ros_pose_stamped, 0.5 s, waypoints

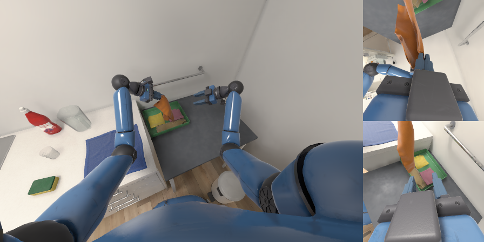R 634 -198 1097, 38 75 -54, 92 -21 34, 45. L 653 6 1128, 19 -74 -64, 90 -13 42, 5. Base. Head -10 52. Camera 104 -13 1596, 60 -11 -79, -17 -98 0
right_pose: {position: {x: 0.6344, y: -0.1984, z: 1.0966}, orientation: {x: -0.635, y: -0.606, z: -0.451, w: 0.161}}
right_gripper: {position: 0.0447}
left_pose: {position: {x: 0.6526, y: 0.0059, z: 1.1283}, orientation: {x: 0.736, y: 0.529, z: -0.152, w: 0.395}}
left_gripper: {position: 0.0045}
base: {forward: 0.0000, left: 0.0000, turn_left: 0.000}
head: {pan: -0.176, tilt: 0.909}

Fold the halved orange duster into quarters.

right_pose: {position: {x: 0.6285, y: -0.1929, z: 1.0933}, orientation: {x: -0.646, y: -0.587, z: -0.459, w: 0.164}}
right_gripper: {position: 0.0497}
left_pose: {position: {x: 0.6557, y: 0.0061, z: 1.1265}, orientation: {x: 0.754, y: 0.524, z: -0.129, w: 0.375}}
left_gripper: {position: 0.0000}
